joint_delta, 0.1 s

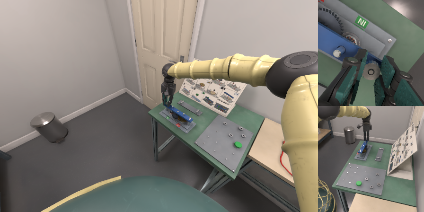R joints 110 -16 65 76 -62 -67 72, 635 395 91, 0 1 -100, -16 99 1, 22. Torso joints 655. Camera 115 52 640, 57 45 -69, 63 -78 0

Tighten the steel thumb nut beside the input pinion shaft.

R527487470500542525745478
